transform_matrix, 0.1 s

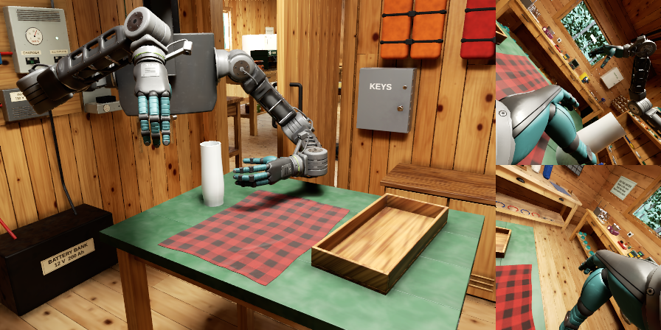R 652 -14 282, 0 0 -100, 100 0 0, 96, tips 15 -12 123, 21 106 124, 4 106 125, -13 107 122. L 399 189 115, -41 -91 -3, -91 41 1, 93, tips 15 7 124, 21 -101 125, 4 -101 125, -12 -101 122. Base. Camera 1425 10 446, -94 18 -30, 19 98 -3
right matrix: 0.000 1.000 -0.001 0.652 1.000 0.000 0.000 -0.014 0.000 -0.001 -1.000 0.282; gripper: 0.096; thumb: 0.015 -0.012 0.123; index: 0.021 0.106 0.124; middle: 0.004 0.106 0.125; ring: -0.013 0.107 0.122
left matrix: 0.002 -0.913 -0.409 0.399 -0.028 0.409 -0.912 0.189 1.000 0.014 -0.025 0.115; gripper: 0.093; thumb: 0.015 0.007 0.124; index: 0.021 -0.101 0.125; middle: 0.004 -0.101 0.125; ring: -0.012 -0.101 0.122
base: 0.000 0.000 0.000

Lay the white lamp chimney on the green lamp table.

left matrix: 0.008 -0.907 -0.421 0.397 0.000 0.421 -0.907 0.185 1.000 0.007 0.004 0.111; gripper: 0.092; index: 0.021 -0.100 0.125; ring: -0.013 -0.101 0.122
